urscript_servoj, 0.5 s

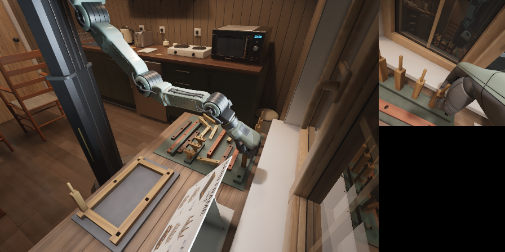R joints 36 47 49 14 -58 -5, 761 -403 69, 12 14 -98, 86 -51 3, 7, tips 20 35 148, 22 69 150, 8 52 88, -14 49 78. Torso joints 656. Base. Camera 533 -960 594, -1 82 -57, 100 1 -2
servoj([0.6251, 0.8127, 0.8632, 0.2378, -1.0149, -0.0906])
rq_move(241)
set_thumb([0.020, 0.035, 0.148])
set_index([0.022, 0.069, 0.150])
set_middle([0.008, 0.052, 0.088])
set_ring([-0.014, 0.049, 0.078])
set_torso([0.656])
set_base([0.000, 0.000, 0.0000])

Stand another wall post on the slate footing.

servoj([0.6252, 0.8154, 0.9245, 0.2292, -1.0768, -0.0737])
rq_move(255)
set_thumb([0.022, 0.055, 0.142])
set_index([0.025, 0.052, 0.143])
set_middle([0.008, 0.052, 0.080])
set_ring([-0.013, 0.049, 0.072])
set_base([0.000, 0.000, 0.0002])
